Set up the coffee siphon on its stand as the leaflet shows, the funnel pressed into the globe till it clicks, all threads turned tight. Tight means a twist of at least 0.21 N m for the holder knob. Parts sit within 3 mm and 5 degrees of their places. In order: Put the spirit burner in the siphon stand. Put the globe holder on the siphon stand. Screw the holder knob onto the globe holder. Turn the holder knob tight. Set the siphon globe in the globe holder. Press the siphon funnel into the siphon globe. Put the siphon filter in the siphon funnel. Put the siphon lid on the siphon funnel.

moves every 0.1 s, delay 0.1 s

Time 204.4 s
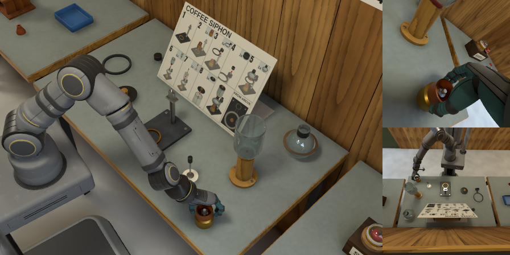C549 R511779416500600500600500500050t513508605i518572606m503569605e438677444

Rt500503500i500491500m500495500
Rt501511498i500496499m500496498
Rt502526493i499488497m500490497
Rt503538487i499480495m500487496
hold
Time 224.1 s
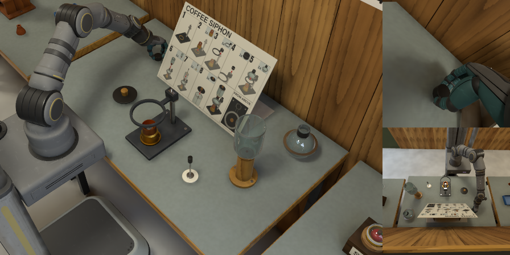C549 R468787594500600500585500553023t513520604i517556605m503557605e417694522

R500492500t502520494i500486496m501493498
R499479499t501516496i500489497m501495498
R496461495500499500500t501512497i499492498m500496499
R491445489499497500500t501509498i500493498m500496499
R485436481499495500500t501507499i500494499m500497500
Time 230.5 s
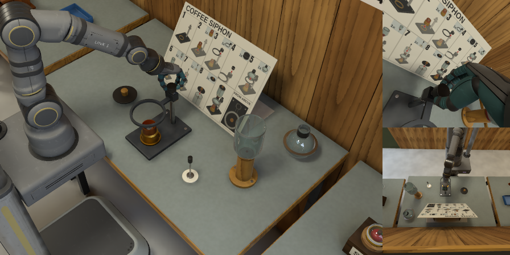C549 R485746508499600501594500535024t513521604i519557606m504558605e401658468

R500501499499536500500m500492498
R500501499499547500500
R500501498499560500500
R500501499498570500500
R500501499498574500500t501512497i500488497m501493498
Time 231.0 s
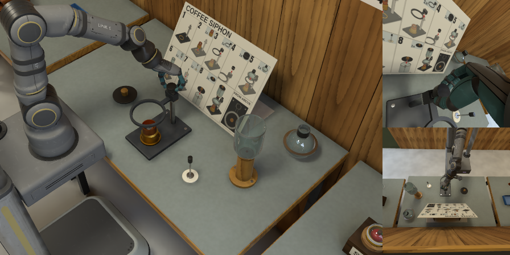C549 R485746508499600501598501479024t513521604i518558606m503558605e404659472

R500501499498575500500t500511497i500489497
R499501499499575500500
R499501500499575500500t500511497i499491497m500495498
R499501500499575501500t500513497i499491497m500495498
R499501501499575501500t501515496i499490497m500494498
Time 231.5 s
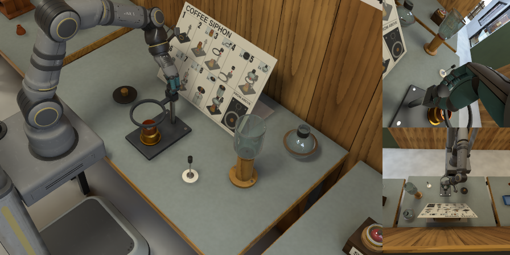C549 R486746508501600502533501406025t513519604i518556606m504557605e421665483

R499501501499569501500t501518495i499488496m500493498
R499501501499549501500t502520494i499486496m500492497e527520507
Rt502521494
hold
Rt501520494
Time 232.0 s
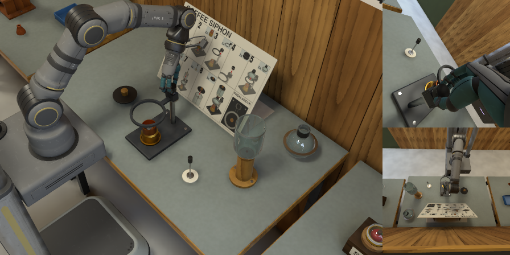C549 R485746508500600500452500412024t513520604i519556605m503557605e435675490

hold
Rt501517495i499488496m500493498
R499501501500495500500t500508498i499494498m500497499
R499502501500487500500t500499500i500501500m501500500
R499502501501471500500m500501500
R500502501501451500500t500499500i500501500m500502500
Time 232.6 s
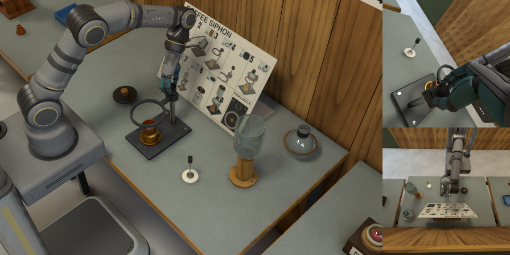C549 R485746508500600500456500410026t514518604i519558605m504557605e435675489

R500501500500436500500t499498500i500502500m500503500
R501500500500428500500t499497500i500502500m500504500
R500499500499425500500t499495500i500506500m500505500
R500500500500425500500t499497500i499505500
R499500500500425500500t499499500i499503500
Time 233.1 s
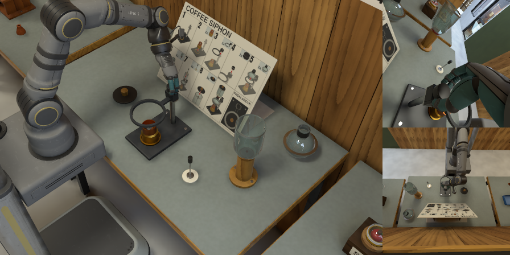C549 R485746508500600501541501409035t513515604i519563606m503562605e422666484

R500500500500426500500
R500500500500429499500
R499500500500433499500
R499501500500439500500
R500500500501449500500
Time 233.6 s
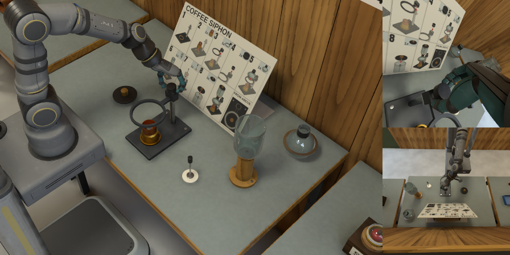C549 R485746508499600500599501485037t513514604i518564606m503564605e405659472

R501499499501459499500
R502499499501466499500
R502500499500469499500
R502500499500469500500
R501500499500467500500
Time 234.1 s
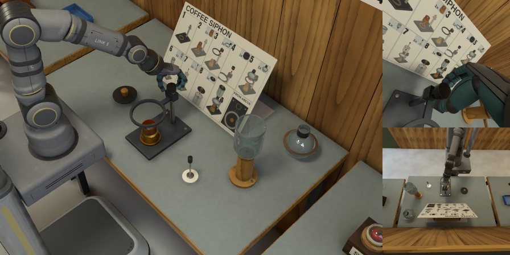C549 R485746508499600500592501539037t513514604i518564606m503564605e401658468

R501500500501464500500
R501500501501462499500
R501500502501458499500
R501499502501447499500
R501500501501437500500
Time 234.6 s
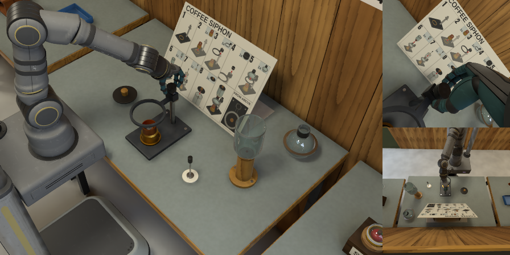C549 R485746508499600499561501579037t513514604i518564606m503564605e406659469

R502500500501429500500
R501501500501426500500
R500501499500425500500
R500501499500425500500
R500501499500426501500
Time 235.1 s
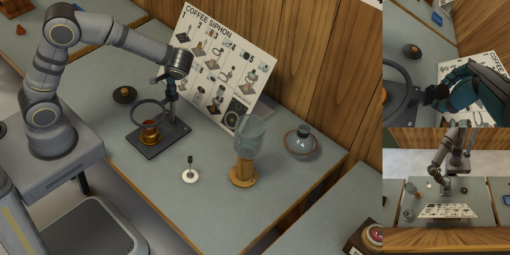C549 R485746508501600499469501595037t513514604i518564606m503564605e424665477

R500501500500434501500
R500501500500456501500
hold
hold
hold
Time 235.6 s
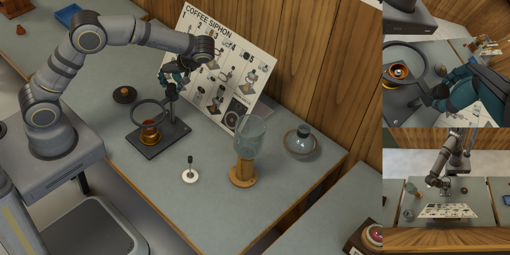C549 R485746508500600500415500553037t513514604i518564606m503564605e437674482

hold
R500501500500500500500
Rt500502500i500497500m500499500
Rt500506500i500494500m500495500
R500500500500502500500i500494500
R500500500500509500500t500505500i500494500m500495500
R500500500500519500500t500499500i500498500m500498500
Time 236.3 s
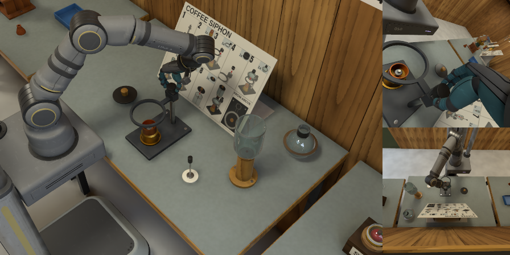C549 R485746508500600500415500553029t513518605i518560606m503560605e437674482

R500501500500536500500t501512497i500492498m500498499
R500500500500552500500t503526491i499483494m500494497
R500500500500565500500t505536485i499476491m500490496
R500500500500571500500t505534486i499478491
R500500500500573500500i499476491m501490497
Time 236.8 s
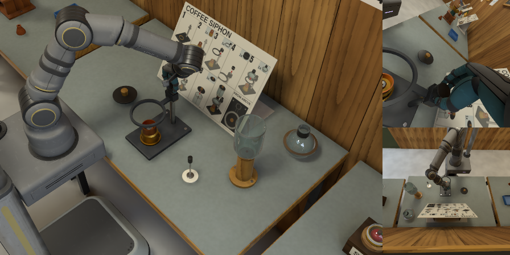C549 R485746508500600499460501592023t511521604i518557605m503556604e430668478

R499500500500574500500t506531488i498478492m501492498
R499500500500572500500t506527490i498482493m500493498
R499500499500570500500t507522493i497486495m500495498
R499500499500561500500t507517495i498489496m500496499
R499500499500550499500t507514496i498490497m500497499
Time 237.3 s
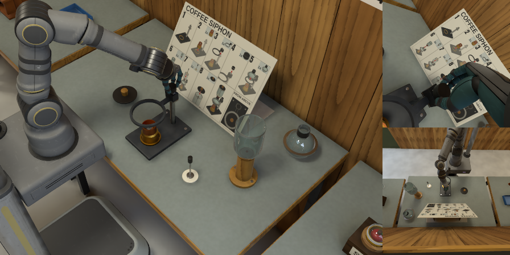C549 R485746508499600499556502583024t511521604i519557605m503557604e410659471

R499500500500539499500t505512497
R500500501500533499500i499487497
R500500501500531499500t503518495i499483495m501494498
R500500501500531499500t503522493i499480494m501493498
R500500501500532499500t503525491i500479493m501492497
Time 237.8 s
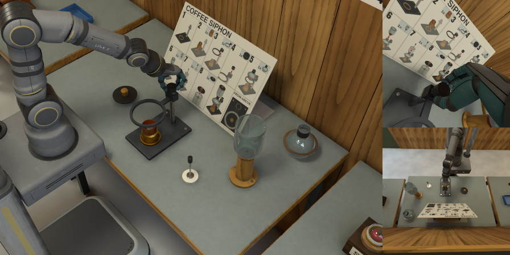C549 R485746508499600500591501542024t514521604i517559605m503557604e402658468

R500500501500533500500
R500500501499534500500t504524492
R500500501499540500500t504523493i498480494m500493498
R501500501499552499500t505521493i498482494
R501499501499563499500t504519494i498484495m500494498
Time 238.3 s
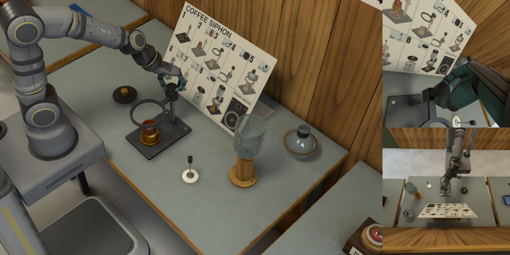C549 R485746508498600501600502495023t513522604i518559606m504557604e402658470

R501499501499571499500t503516495i499485496
R501499501498573499500t503515496i499486496m500496499
R501500501498574500500t502514496i499487497
R501500501498574500500m500497499
R500500500499574500500i500488497
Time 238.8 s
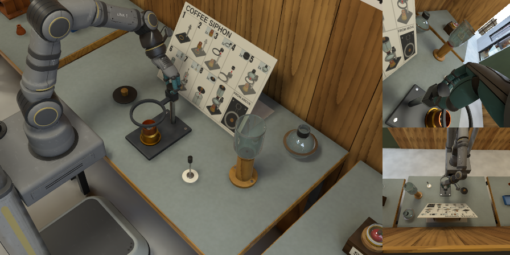C549 R485746508500600501552501415024t513521604i517558606m503557605e416662480

R500500500499574500500
R500500500499574501500
R501500500499562501500t503517495i499487496
R501499500499540501500i499486496m500496499
Rt503519495
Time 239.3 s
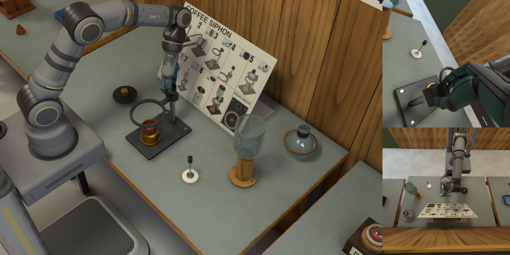C549 R485746508501600501465501406024t513520604i518558606m503557604e432673490

Rt503520494i499485495
hold
Rt503518495
R500500499500499500500t502514497i500489497m501497499
R500500500500492500500t501505499i500496499m500499499
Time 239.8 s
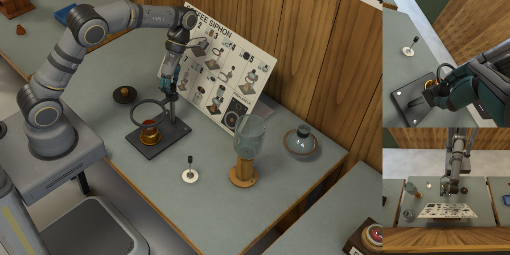C549 R485746508500600500450500413024t513520604i517558606m503556605e435675490

R500500500500482500500t500499500i500501500m500501500e494494495
R500500500500463500500t500499500i500502500m500502500
R501500499500446500500t499498500i500502500m500502500
R500500500500433500500t499498500i500502500m500503500
R500500500500428500500t499495500i500505500m500506500
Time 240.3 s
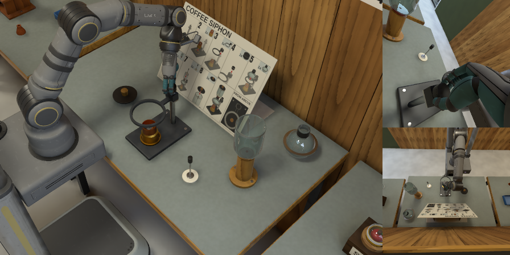C549 R485746508500600500489500401029t513518605i517560606m503559605e431672488

R499500500500426500500i500504500
R499500500500426500500t500497500
R499500500500425500500t500499500
R500501500500426500500
R499501500500430500500t500501500m500500501
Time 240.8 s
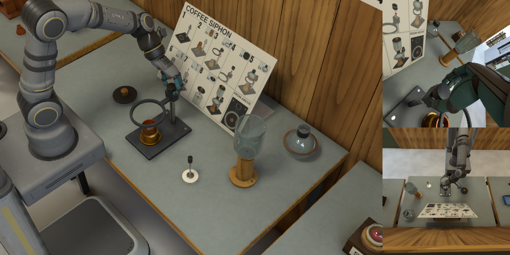C549 R485746508499600500580501440038t513514605i517565606m503564605e413661478

R499501500500435500500
R500500500500444500500
R501499500501454499500i500499500
R502499499501463499500
R502499499501467499500
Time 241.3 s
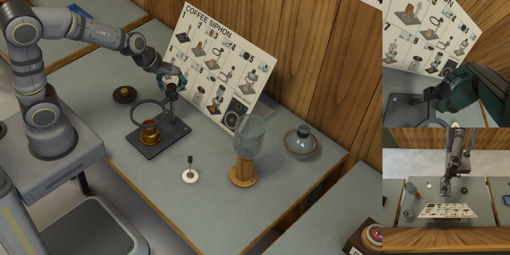C549 R485747508499600499598501518037t513515605i517564606m503564606e402658470

R502500499500469500500
R501500499500468500500
R501501500500466500500
R501500501501463500500
R501500502501462499500
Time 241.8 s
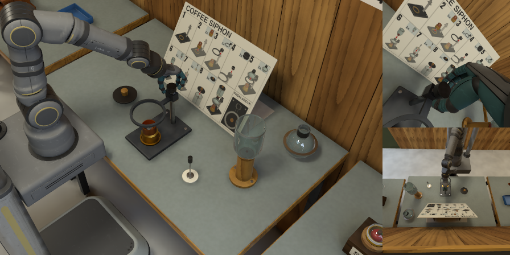C549 R485747508499600499581502558037t513515605i517564606m503564606e403658468

R501499502501454499500
R501500501501443499500
R502500500501433500500
R501500500501427500500
R500500500501425500500
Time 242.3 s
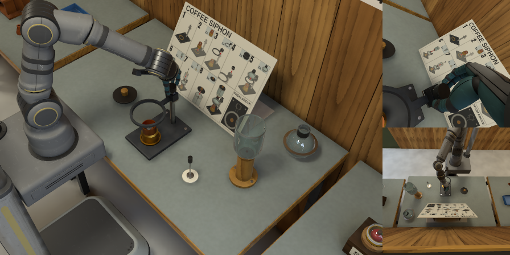C549 R485746508500600499522501597037t513515605i517564606m503564606e413660472

R500501500500425500500
R500502499500425501500
R500502499500426501500
R500501499500442501500
R500501499500465501500
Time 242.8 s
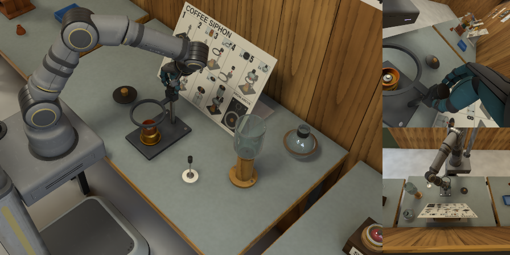C549 R485746508501600500427500569037t513515605i517564606m503564606e433670480

hold
hold
hold
R500500501500501500500t500501500i500498500m500498500
R500500501500504500500t500505500i500494500m500494500
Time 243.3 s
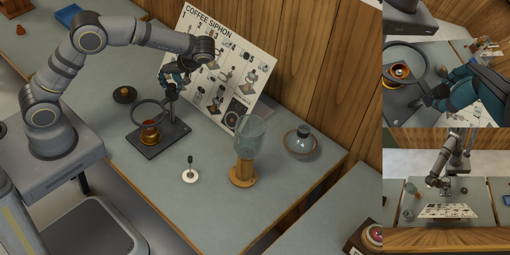C549 R485746508500600500415500552037t513515605i517564606m503564606e437674482

R500500500500511500500
R500501500500521500500t500505500i500494500m500494500
R500501499500539500500t500500499i500498500m500498500
R500500500500555500500t501514497i500490497m501496498
R500500500500567500500t503527491i499482494m501492497
